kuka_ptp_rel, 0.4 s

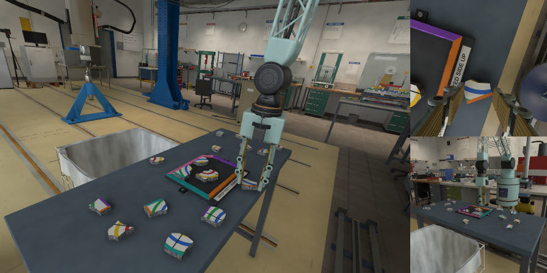R joints -1 43 130 0 7 79, 608 12 891, 0 0 -100, -98 -21 0, 59. Torso joints 223. Camera 423 563 1258, 54 -75 -37, -78 -62 9

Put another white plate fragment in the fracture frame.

PTP_REL {A1 -0.98, A2 -2.72, A3 -1.47, A4 0.12, A5 4.03, A6 -6.33}
GRIP(49.5)
